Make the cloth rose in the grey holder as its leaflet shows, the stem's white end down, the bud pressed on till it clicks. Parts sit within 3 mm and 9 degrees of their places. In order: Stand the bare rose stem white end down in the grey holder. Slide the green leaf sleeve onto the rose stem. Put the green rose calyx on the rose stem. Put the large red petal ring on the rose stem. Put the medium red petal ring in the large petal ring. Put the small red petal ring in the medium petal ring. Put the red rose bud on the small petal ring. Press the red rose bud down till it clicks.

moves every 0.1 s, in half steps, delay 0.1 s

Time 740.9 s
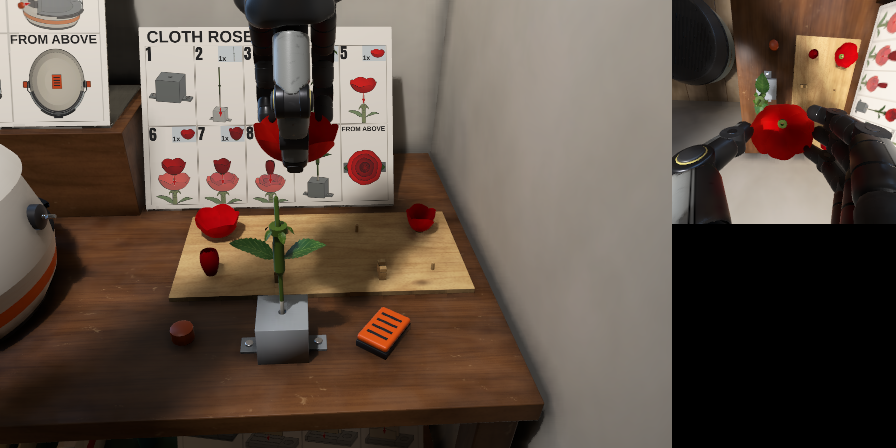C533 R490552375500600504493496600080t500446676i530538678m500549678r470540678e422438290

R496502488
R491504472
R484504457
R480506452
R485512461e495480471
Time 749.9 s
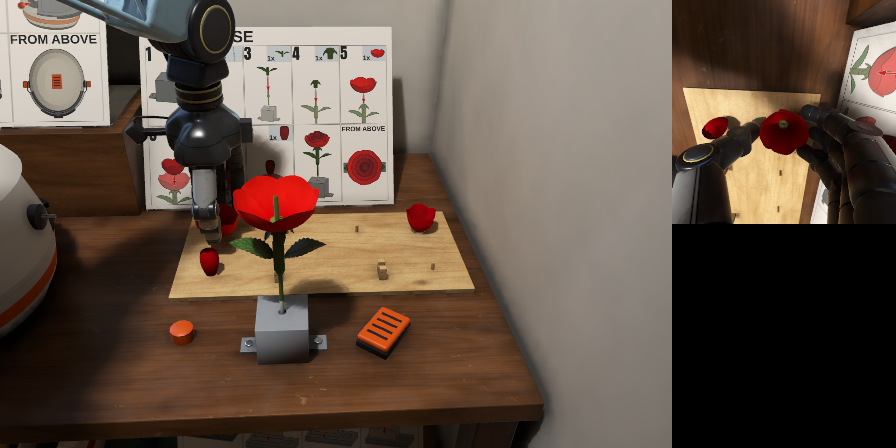C533 R456608419500600503493497600065t500455676i530529678m500543678r470530678e412487322

Ri500495500
Rt500505499i500499499m500497499r500496499
Rt500511498i500497498m500495499r500493499
Rt500515497i500494498m500493499r500491498
hold
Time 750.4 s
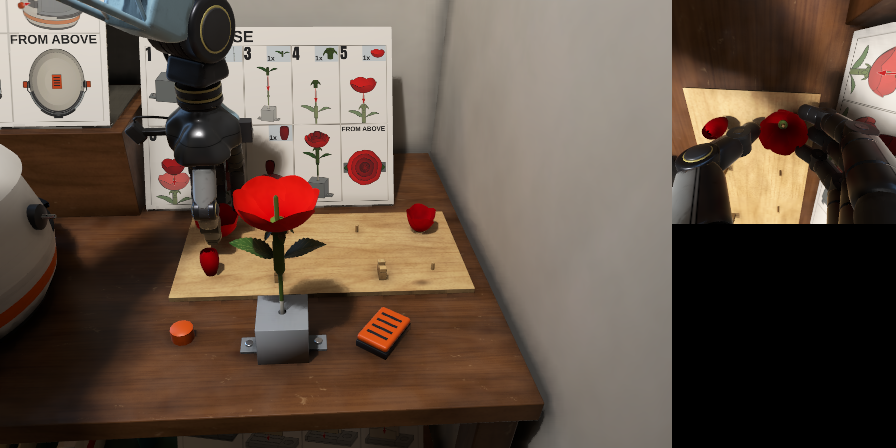C533 R456608419500600503493496600061t500457675i530526678m500541678r470527678e412487322

R500496500t500514498i500492498m500493499r500492498
R500484500
R500470500
R500450500
R503434498e503462485
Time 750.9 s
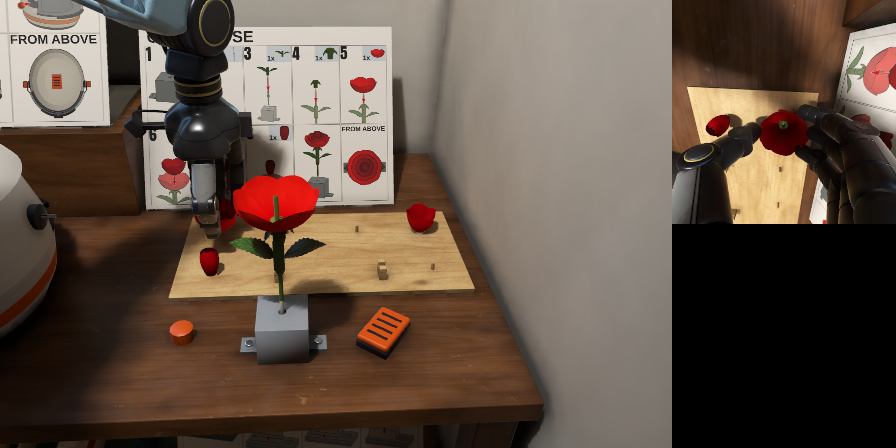C533 R456603419500600504493496600060t500458675i530526678m500541678r470527678e412484321

R513418485e506446478
R525408467e505434468
R536410452e506428462
R544418440e508428458
R549424436e510430457
